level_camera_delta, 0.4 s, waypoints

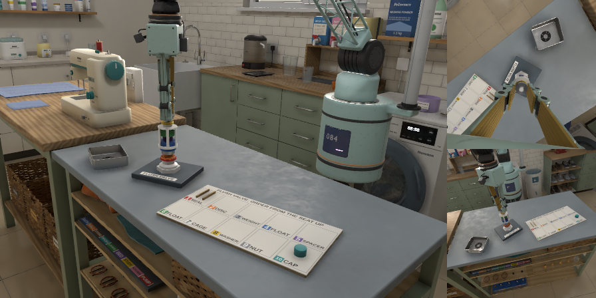R -156 271 1093, 0 100 0, 5 0 100, 32. Camera 477, 1 33 94, 100 -3 0

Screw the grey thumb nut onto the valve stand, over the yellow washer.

R500501500500577500468
